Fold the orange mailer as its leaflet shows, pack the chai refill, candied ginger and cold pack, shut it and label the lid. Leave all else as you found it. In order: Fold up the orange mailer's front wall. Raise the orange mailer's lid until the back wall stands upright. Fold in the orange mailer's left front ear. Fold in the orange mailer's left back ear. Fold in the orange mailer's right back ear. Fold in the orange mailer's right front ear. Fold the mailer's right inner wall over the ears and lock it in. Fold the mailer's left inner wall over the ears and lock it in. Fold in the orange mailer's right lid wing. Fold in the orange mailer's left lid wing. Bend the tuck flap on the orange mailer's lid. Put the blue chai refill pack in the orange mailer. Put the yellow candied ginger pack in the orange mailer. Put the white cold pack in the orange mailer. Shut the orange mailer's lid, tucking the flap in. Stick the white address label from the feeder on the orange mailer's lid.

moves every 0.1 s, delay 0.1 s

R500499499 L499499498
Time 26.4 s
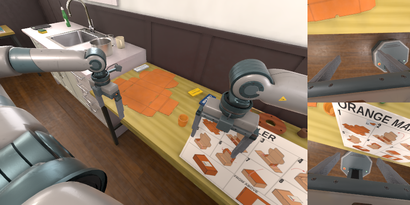C543 R552607309500600500582500443128e628551272 L449622362500600500582500443128e371544331 E534543

R500497498 L499497498
R500493498e499494501 L499492498e500497500
R500486498e500487500 L500485498e500491501
R500477499e500479500 L500477498e500482501
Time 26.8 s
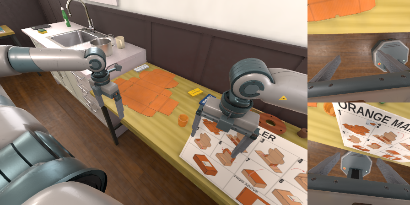C543 R552607309500600500582500443128e628551272 L449621361500600500582500443128e371543331 E534543

R501470499e500473500 L500470498e500475501
R501464499e499468500 L499464498e500470500
R500467498e499470500 L499466499e500472500
R500471498e499473501 L499470499e500476500
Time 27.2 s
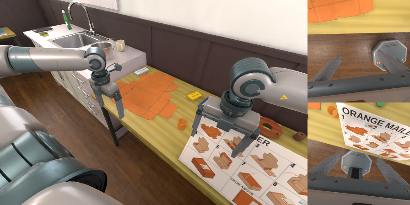C543 R552606309500600500582500443128e628551272 L449621361500600500582500443128e371544331 E534543

R500475498e499477501 L499475498e499478500
R500473499e500474500 L499473498e499477500
R500472499e500473500 L499471498e499474500
R500471498e500472500 L500470498e500475501
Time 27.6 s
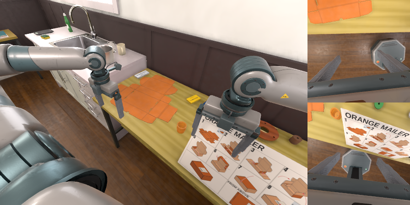C543 R552606309500600500582500443128e628551272 L449620362500600500582500443128e371544330 E534543

R500470498e500472500 L500470498e500474501
R501471498e500473500 L500471498e500476501
R501471499e500473500 L499471498e501475501
R500472499e500473500 L499471498e499476500
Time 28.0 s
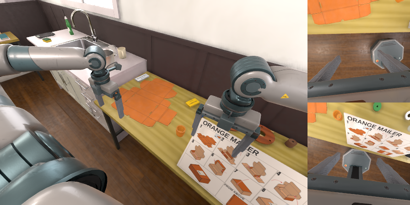C543 R552606309500600500582500443128e628549272 L449620362500600500582500443128e371542331 E534543

R500472498e499473501 L499471498e500475500
R500475498e499476501 L499474498e500478500
R500480498e500481500 L499480498e500483501
Re500487500 Le501491502
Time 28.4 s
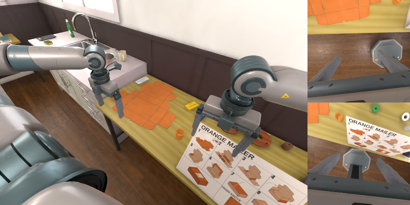C543 R552605309500600500582500443128e628550272 L449620361500600500582500443128e371543330 E534543

hold
hold
hold
hold
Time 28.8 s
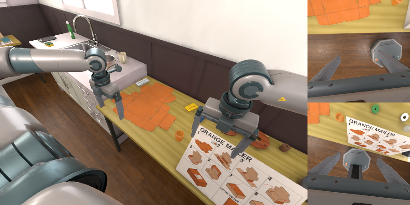C543 R552608309500600500582500443128e628551272 L449622362500600500582500443128e371544331 E534543

hold
B500501500
B500505500
L499498498 B499510499
B499516498
B499522498
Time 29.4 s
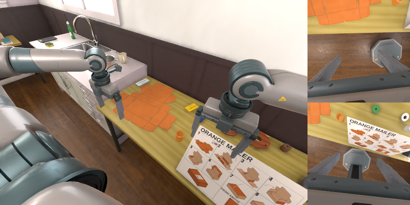C543 R552608309500600500582500443128e627551273 L449622362500600500582500443128e370544331 E534543

B499529497
B498534497
B498539496
B498543496
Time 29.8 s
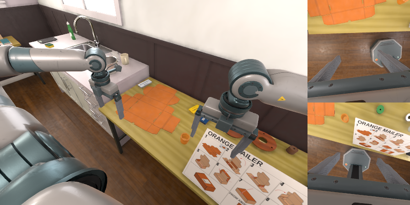C543 R552608309500600500582500443128e627550273 L449622362500600500582500443128e370543331 E534543

B498548495
B497552495
B497555495
B497559495
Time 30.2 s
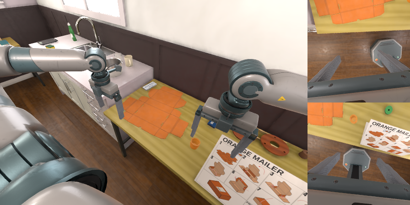C543 R552608309500600500582500443128e627550273 L449622362500600500582500443128e370543331 E534543

B497562494
B497564494
B497566494
B497568494
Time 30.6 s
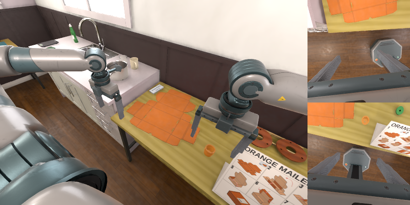C543 R552608309500600500582500443128e628550273 L449622362500600500582500443128e371543331 E534543

B497568493
B497568493
B497568493
B497568494
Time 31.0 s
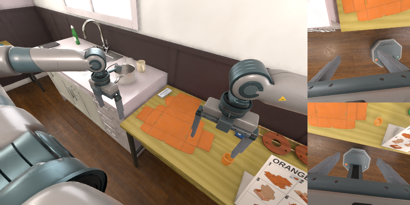C543 R552608309500600500582500443128e628550272 L449622361500600500582500443128e371543330 E534543

B497566494
B497564494
B497562494
B497560494
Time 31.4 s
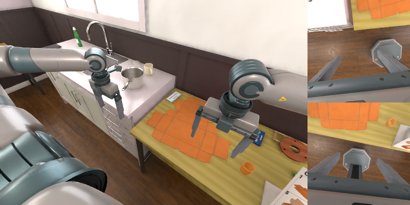C543 R552608309500600500582500443128e628550272 L449622361500600500582500443128e371543330 E534543

B497556495
B497552495
B497548496
B498544495
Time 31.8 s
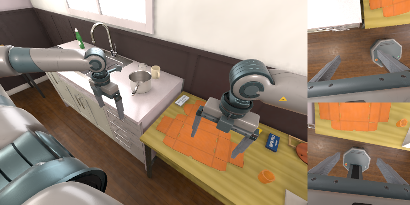C543 R553608309500600500582500443128e629550272 L450622361500600500582500443128e371543330 E534543

B498539496
B499534497
B499529498
B499523498
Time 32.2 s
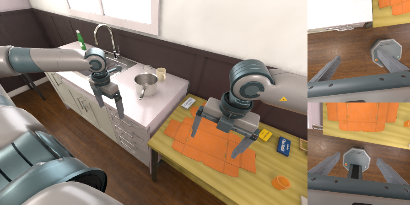C543 R553608309500600500582500443128e629550272 L450622361500600500582500443128e371543330 E534543

B499517498
B499511499
hold
hold
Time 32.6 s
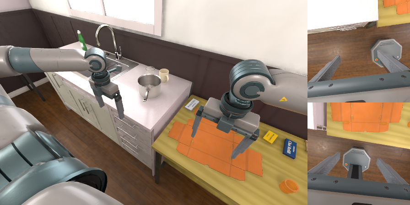C543 R553608309500600500582500443128e629550271 L450622361500600500582500443128e372543330 E534543

hold
hold
hold
hold
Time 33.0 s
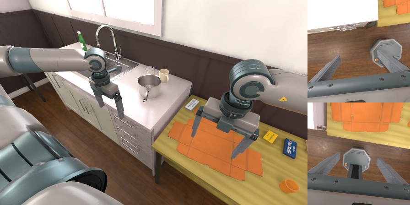C543 R552608309500600500582500443128e628550272 L449622361500600500582500443128e371543331 E534543

hold
hold
hold
hold
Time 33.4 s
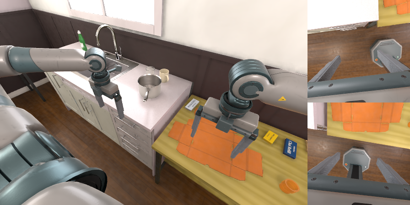C543 R552608309500600500582500443128e628550272 L449622361500600500582500443128e371543330 E534543

hold
hold
E499500
E486504
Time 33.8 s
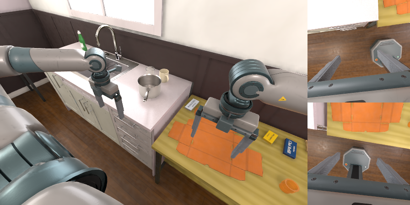C543 R552608309500600500582500443128e628550272 L449622361500600500582500443128e371543331 E534543

E458511
E424519
E398526
E389528
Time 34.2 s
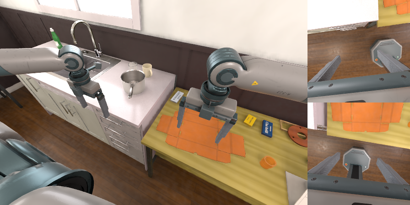C546 R536607318500600500591500459128e618549295 L426621350500600500591500459128e354542306 E524546

E401525
E432517
hold
hold
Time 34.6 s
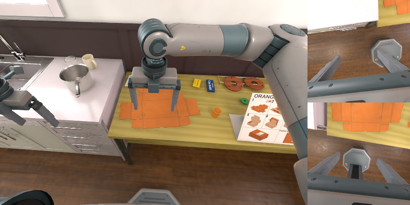C551 R500604326500600500600500497128e583547336 L385619314500600500600500497128e335540246 E502551

hold
hold
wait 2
R501500499498502501500 L505501499500502500500e498544502
R501502500496504501500 L511503502500505500500e501573510
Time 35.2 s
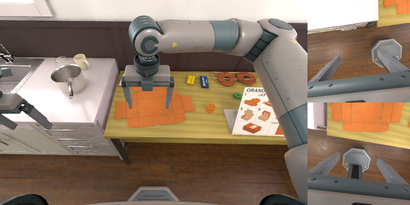C552 R497604326500600500600500500128e580547338 L382619311500600500600500500128e335540241 E500552

R501503501495505502500 L517506504501507501500e504585516
R500503501494506502500 L518506506501508501500e508574520
R500505501492508503500 L523508508501509501500e511563526
R499509503485515505500 L529510510501512501500e514551533
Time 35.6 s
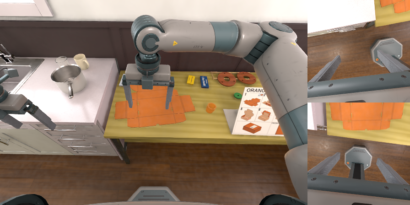C552 R497605326498600495600501495128e582549338 L386620312500600500600500494128e336561244 E500552

R498513507479522507496 L536512513501515502500e516541541
R497515509474528509500 L542514516501518502500e517535545
R495515511473530511495 L544515517501519502500e518527546
R494516512474531511500 L545516517502519502500e519520546
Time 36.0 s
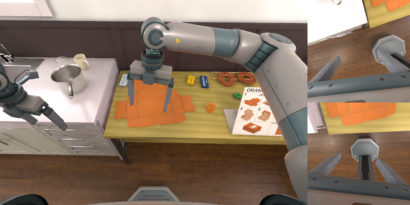C552 R496609328489597476596505474124e587557337 L396624316499600501598502479128e340575256 E500552

R493515513474531512497 L544516516502518501500e519516543
R492515514475531512500 L544515515502518501500e519511543
R493515515475532512497 L543515515502518501500e522510543
R493515517476532512500 L544515516502519501500e523509543
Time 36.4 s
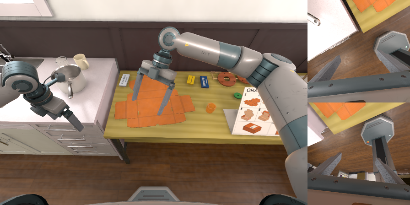C552 R493614332466583457581503441119e595571332 L410630322497600503591504459128e346581269 E500552

R493515519476533511497 L544516516501519501500e524509542
R493515520476533511500 L544516516501519501500e527512541
R493516521476534511497 L544516516502518501500e530512540
R493516522476534510500 L544516515502518501500e531515537
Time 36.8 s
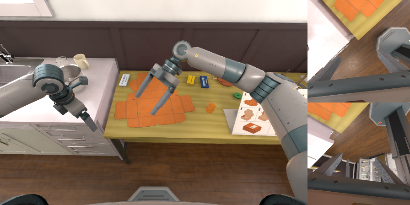C552 R490619339439565454555492417113e603584325 L424635327497600505580506441128e353584283 E500552

R494517524476534509497 L543516515502518501500e531513535
R495517525476534509500 L542516514502519501500e530507534
R496519527476534508497 L541516512502519501500e529505532
R496520528476534507500 L540517510502519501500e530507529
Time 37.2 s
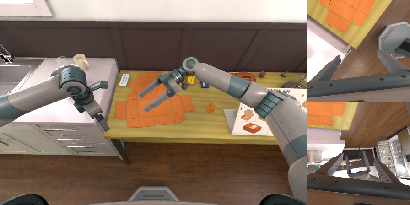C552 R488624345420548464526474407107e609596316 L436640332496600507568508427128e363588295 E500552

R497521529476534505496 L540517508502519501500
R497522529476534504500 L539518506502518501500
R498524530475534503497 L537518504502517501500
R499525531475534502500 L536518503504514502500
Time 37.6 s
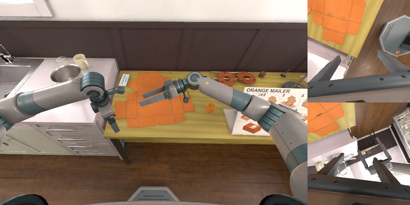C552 R486632356407534489491447416100e614604308 L450647336497599510549510413128e372591303 E500552

R499526531475533500496 L534518501506510502495
R499527530476531498500 L532518500508507502500
R500526528477529497496 L529517499508506502495
R500521523481524497500e496451533 L524514498507505502500
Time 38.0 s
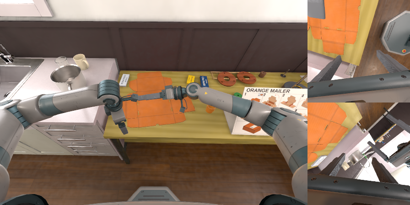C552 R486639365406533512467428439093e616604306 L460652337496599515537515408123e382597308 E500552

R500516517486518497500e491442538 L517510498505503502500
R500512512489514497500 L513507497504502501500
R501510510491511497500 L510506497503502501500
R503510510491510497500 L509506497503502500500
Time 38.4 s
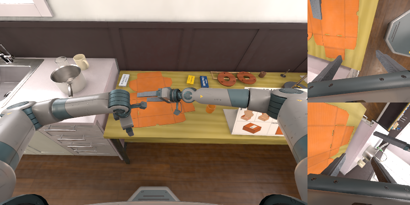C552 R485647373413540529452419468089e613587318 L468657336495597522532523408118e388601310 E500552

R504511511491510496496 L509506497503502501495
R503516514488514495500 L513508496504503501500
R503522519483519492500 L519512494505504502500
R504530525479524489496 L523516492507505502500
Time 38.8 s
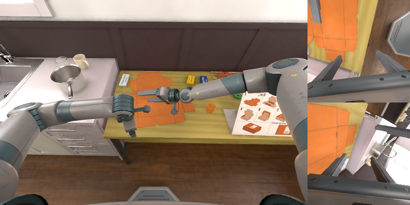C552 R486650376417545533447417480085e604568329 L471659336494597525530526408118e391603311 E500552

R506534529476528485500 L526519491508506502500
R507532527478527485495 L525518491508506502500
R506524522482522487500e428466513 L520515491506505502491
R505518515487517490500e451482506 L515511493505503501500
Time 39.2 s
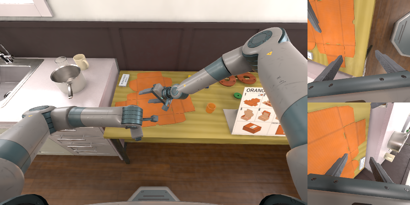C552 R487661385435565540437425519076e580551338 L479666333494594534523534409113e399609311 E500552

R503514511489514492500e466494503 L513508494504502501500
R503513508490512492500e471499502 L512507495504502501500
R502512508490512493496e476501501 L512507495503503501495
R502511507491511494500e477503501 L510507495503503501500
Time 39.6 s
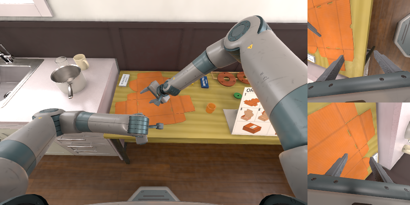C552 R489667390448575541435435538076e567547339 L483669332493592538520539410104e404612311 E500552

R501510507491511494500e478503500 L509506496503502501500
R502510506492510494500e478504500 L509506495503502501500
R502510506492510495500e477506500 L510506496503502501500
R503509506492510495500e478506500 L510506496503502501500
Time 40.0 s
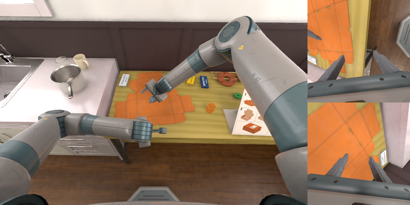C552 R489671393460583538436445554072e561547340 L487671330493590542517543411099e408614311 E500552

R502510506492511495497e478508499 L510507496503502501495
R503511507490514494500e481515499 L512508494504503501500
R503513507489517493500e486527499 L514510493504503501500
R503514507487519492496e491539498 L516511493505504501496
